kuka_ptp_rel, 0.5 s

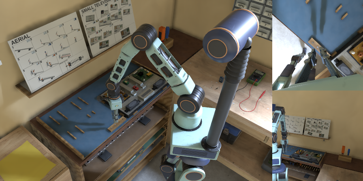R joints 18 38 2 120 -4 21 -40, 425 -119 84, 1 -1 -100, 44 -90 1, 19. Torso joints 440. Base. Camera 173 936 1299, 9 -73 -68, -99 -14 1

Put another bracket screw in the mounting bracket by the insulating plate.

PTP_REL {A1 0.11, A2 1.68, A3 0.00, A4 -0.48, A5 -0.29, A6 -1.16, A7 -0.37}
